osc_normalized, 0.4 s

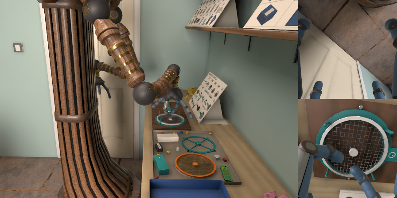R 484 -10 64, 0 0 -100, 62 79 0, 27, tips 0 -23 163, 144 0 159, 0 23 163, -145 0 158. L -117 520 0, 0 0 -100, 0 -100 0, 195, tips 0 110 179, 110 0 179, 0 -110 179, -110 0 179. Base. Camera 337 -1375 611, 0 95 -31, 100 1 2

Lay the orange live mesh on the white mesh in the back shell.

[0.067, -0.496, 0.058, -0.007, 0.001, -0.439, 0.70, 0.000, 0.000, 0.000, 0.000, 0.000, 0.000, 0.000, 0.000, 0.000, 0.000, 0.000, 0.000, 0.000, -0.002, 0.001, 0.000, 0.000, 0.000, -1.00, 0.000, 0.000, 0.000, 0.000, 0.000, 0.000, 0.000, 0.000, 0.000, 0.000, 0.000, 0.000, 0.000, 0.000, 0.000]
